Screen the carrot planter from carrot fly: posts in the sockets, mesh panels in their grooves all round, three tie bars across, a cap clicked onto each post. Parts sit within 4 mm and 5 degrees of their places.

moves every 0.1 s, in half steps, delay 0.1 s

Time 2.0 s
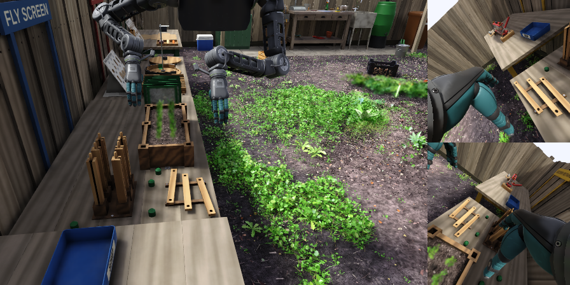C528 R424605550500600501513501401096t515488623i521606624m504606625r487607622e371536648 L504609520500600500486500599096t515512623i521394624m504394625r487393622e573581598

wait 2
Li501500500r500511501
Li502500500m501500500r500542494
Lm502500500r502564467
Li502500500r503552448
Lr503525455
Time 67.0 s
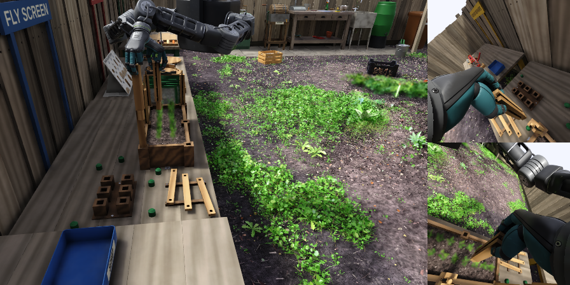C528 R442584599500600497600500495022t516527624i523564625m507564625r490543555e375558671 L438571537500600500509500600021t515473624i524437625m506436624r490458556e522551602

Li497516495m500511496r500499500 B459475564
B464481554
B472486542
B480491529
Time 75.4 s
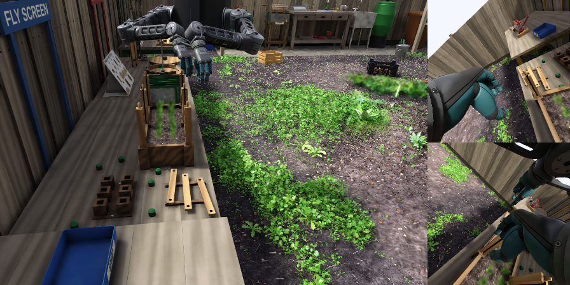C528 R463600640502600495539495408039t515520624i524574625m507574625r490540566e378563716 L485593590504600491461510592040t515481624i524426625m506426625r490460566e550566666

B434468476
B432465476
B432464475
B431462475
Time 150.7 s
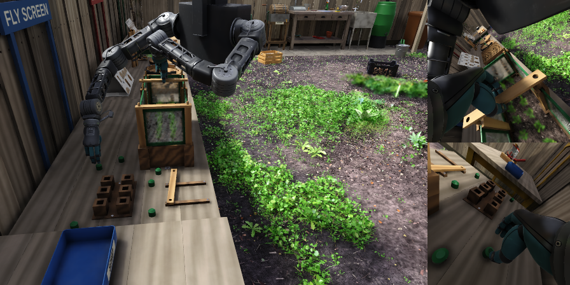C528 R373670540500600500513500401045t515517624i523577625m506576625r490541566e376585644 L442602611500600500514500401020t515470624i524435625m506435625r490458556e512580539

L499524494504500500500
L500530496
L502528499
L500530500
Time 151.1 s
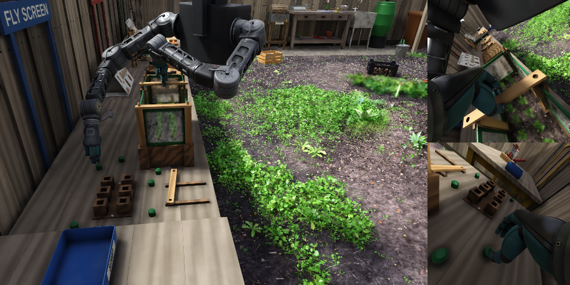C528 R373670540500600500513500401045t515517624i523577625m506576625r490541566e376585644 L442607610500600502514502401020t515470624i524435625m506435625r490458556e514583539

L500530500
L500522500
hold
hold
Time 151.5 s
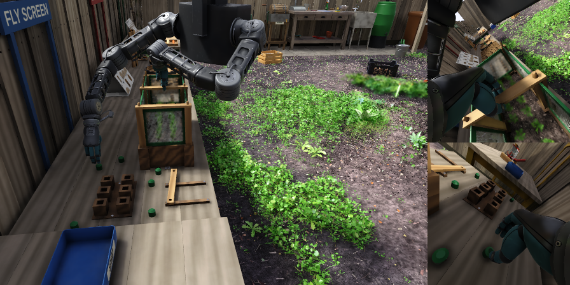C528 R373670540500600500513500401045t515517624i523577625m506576625r490541566e376585644 L442611610500600502514502401020t515470624i524435625m506435625r490458556e515585540

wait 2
L500500500t501486496i499507498m499508497
R498498501 L500498500t501500500i500501500m500501500
Lt500502500i500498500m500498500
L500492500t500503500i500496500m500496500
L500474500t500510500i500489500m500489500r500501502
L501454497t500512500i500488500m500488500r500501505
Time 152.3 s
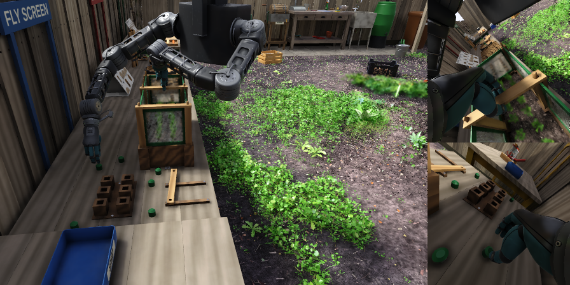C528 R373670540500600500513500401045t515517624i523577625m506576625r490541566e376585645 L442610610500600502514502401026t515474625i524432625m506432625r490458556e515584539

L502448487500498500500t500509500i500492500m500492500r500502506
L505456472499494498500t500503500i499498500m500498500r500501506
L508474448499488498500r500501505e530480476
L513490429500482500500r500500504
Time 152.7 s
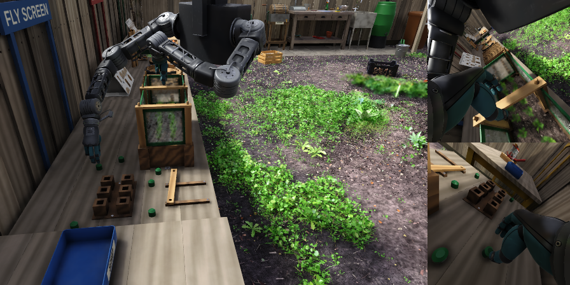C528 R373670540500600500513500401045t515517624i523577625m506576625r490541566e376585645 L443600606500600501516501401046t515484625i524423625m506423626r490460563e516580537

L517500406500476500500
L519502394502474499500
L520502386502472499500
L519502385500472500500
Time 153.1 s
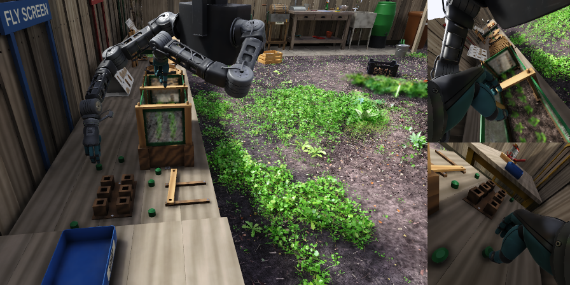C528 R373670540500600500513500401045t515517624i523577625m506576625r490541566e376585645 L446600588500600502532502405045t515483625i523423626m506423626r490460566e531579531

L521502384497472499500
L519502385499472498500
L520502386499472498500
L520502386500472500500
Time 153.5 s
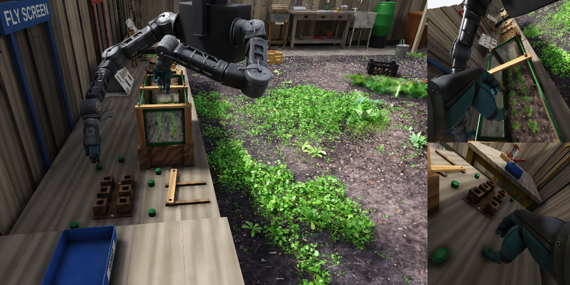C528 R373670540500600500513500401045t515517624i523577625m506576625r490541566e376585645 L450600564500600502550502413045t515483625i523423626m506423626r490460566e545577529

L522502386500472500500e552482494
L521502384500470500500
L519502385497470499500
L519502385497472499500
